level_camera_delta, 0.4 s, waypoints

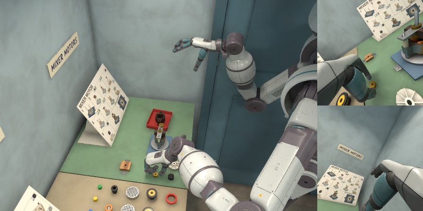R 150 733 1277, -57 81 11, -74 -57 36, 119, tips 21 -14 152, 30 130 154, 6 130 154. L -1 1124 861, -1 100 0, 99 1 -15, 17, tips 21 -31 153, 23 -83 154, 9 -54 93. Base. Camera 1156, 1 63 77, 100 -1 0

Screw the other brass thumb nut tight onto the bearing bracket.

R500501500501500501500t500500500i500500500m500500500 L500510500500501499495t500497500i500503500m500500501 B500500500
